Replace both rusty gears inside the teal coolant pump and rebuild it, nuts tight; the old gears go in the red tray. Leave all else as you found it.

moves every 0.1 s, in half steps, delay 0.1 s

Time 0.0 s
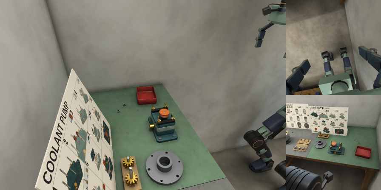C533 R639565433500600500477500597138e726501440

hold
B502501500
B509502500
B517504500
B526505500
B534507500
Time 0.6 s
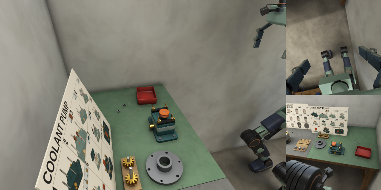C533 R635565430500600500477500597138e723501438

B542509500
B549511500
B554512500
B558513500
B563514500
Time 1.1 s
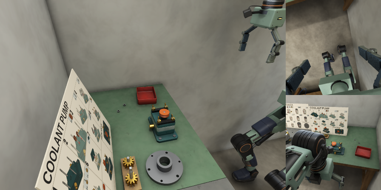C533 R612565419500600500477500597138e702501428

B566514500
B567514500
B568515500
B568515499
B566515499
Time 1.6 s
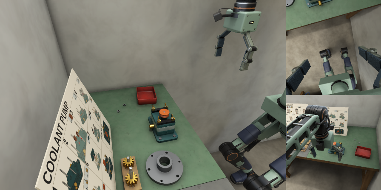C533 R578565403500600500477500597138e668501412

B563514500
B559513500
B554512500
B549511500
B542509500
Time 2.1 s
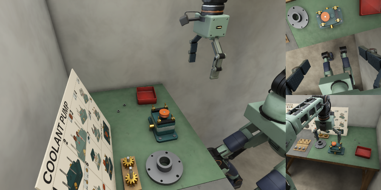C533 R547565388500600500477500597138e637501397

B535507500
B527506500
B519504500
B510502500
hold
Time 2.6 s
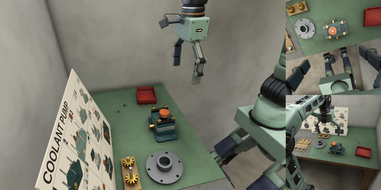C533 R533565381501600500477500597138e621501389

hold
hold
hold
hold
R477528498500500500460
R453558496500500500460
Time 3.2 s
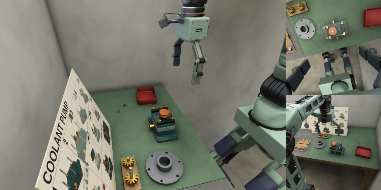C533 R533565381500600500477500597138e620501388

R432582495500502500460
R430588494499502502460
R446584496499502502460
R467570497499500502460
R484538498499500502460
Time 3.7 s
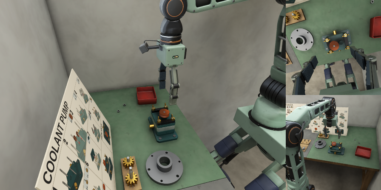C533 R518586380501600500478500598093e605505384

R494512500499500502473
R500500500
hold
R502500501
R508502503
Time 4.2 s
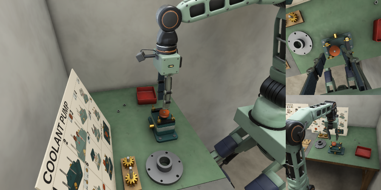C533 R516591380500600499478501598052e602506383

R514510507
R511536506
R503560503
R500560500
R500542500
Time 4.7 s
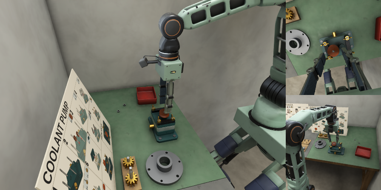C533 R518598381500600499478501598052e603505384

R500522500502500501500
hold
hold
R500498500500500500460
R500500500500500500460
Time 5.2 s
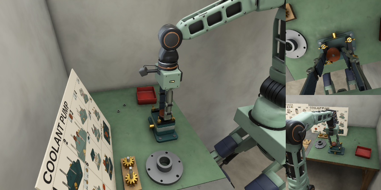C533 R518604381500600500478500598052e601506383

R500500500500500500460
R500500500500500500460
R500500500500500500490
R501500498500500500490
R501500498500500500490
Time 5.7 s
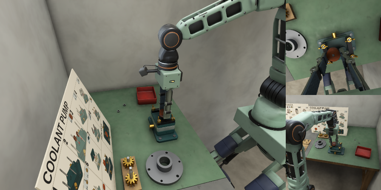C533 R518604381500600500478500598038e601506383

hold
R500500500
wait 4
R500480500
R500456500
R500430500
